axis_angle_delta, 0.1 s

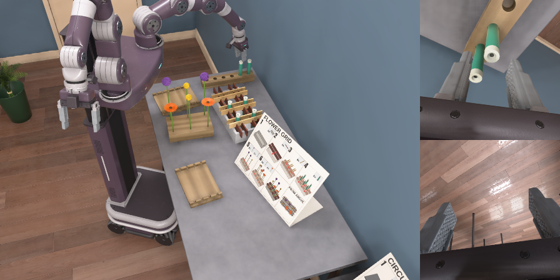R 103 -496 575, 5 -35 -94, 99 14 0, 94. L 423 608 172, 11 11 -99, -76 65 -1, 45. Base. Camera 737 -1248 1442, -18 67 -72, 97 26 0

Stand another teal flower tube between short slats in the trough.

right position: 0.0 0.0 0.0
left position: 0.0 0.5 -0.1; rotation: 0.97 -0.12 0.19 0.9
base: 0.0 0.0 0.0
